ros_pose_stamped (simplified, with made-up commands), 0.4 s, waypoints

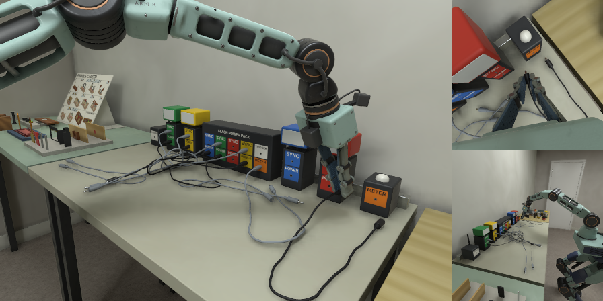R 716 -352 74, 40 -15 -90, -34 -94 0, 13. Base. Camera 115 -564 312, 71 65 -27, 68 -74 2
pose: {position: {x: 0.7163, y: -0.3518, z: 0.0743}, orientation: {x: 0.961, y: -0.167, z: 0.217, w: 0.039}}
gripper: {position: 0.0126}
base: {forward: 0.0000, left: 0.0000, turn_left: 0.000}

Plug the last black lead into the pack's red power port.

pose: {position: {x: 0.7171, y: -0.2016, z: 0.1009}, orientation: {x: 0.970, y: -0.103, z: 0.217, w: 0.024}}
gripper: {position: 0.0000}
